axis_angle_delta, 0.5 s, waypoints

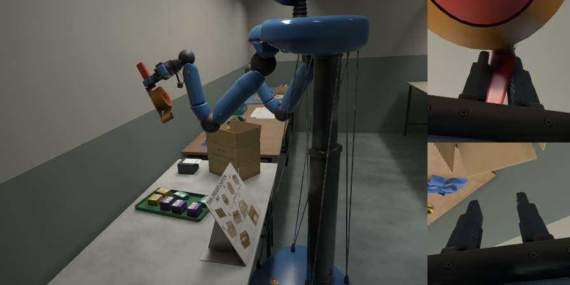R 574 -110 483, 59 17 -79, -4 98 18, 45. L 505 547 675, 69 55 -47, -53 83 18, 26. Base. Camera -806 1393 850, 69 -66 -30, -70 -71 -7

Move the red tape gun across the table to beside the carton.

right position: -0.1 0.3 0.1; rotation: -0.81 -0.59 -0.04 0.1
left position: -0.2 0.3 0.0; rotation: -0.95 0.29 -0.10 0.3; gripper: 1.2
base: 1.8 -3.3 0.2
